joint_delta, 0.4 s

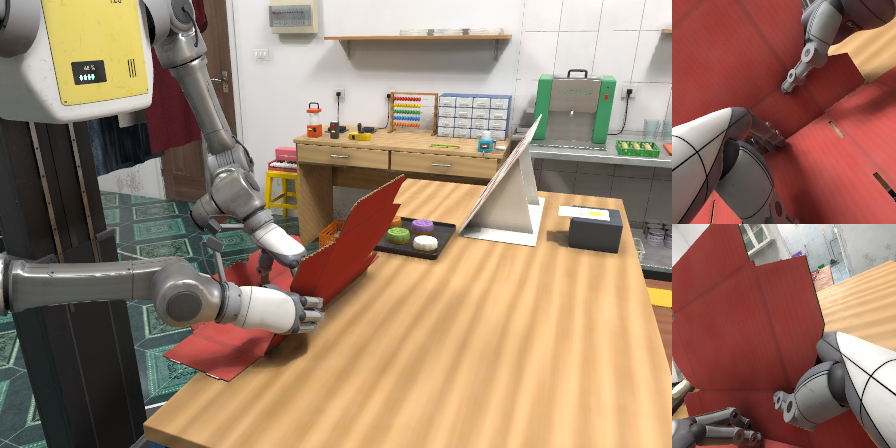R joints 12 32 -49 97 30 -15 75, 561 -49 912, 1 88 -47, 100 -3 -5, 0, tips 19 53 130, 25 68 135, 6 62 134, -11 63 131. L joints 11 17 -59 104 -17 -74 62, 479 26 867, 4 0 -100, -99 9 -4, 101, tips 9 7 133, 24 -110 136, 7 -111 135, -11 -113 131. Torso joints 914. Base. Camera 943 -759 1366, -38 85 -35, 91 41 -1

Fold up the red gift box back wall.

R538552442475533605457500t498518491i497477491m501496498r500500500 L513448505448475481529502t500499500i502494498m500498500r500500500 B500500500
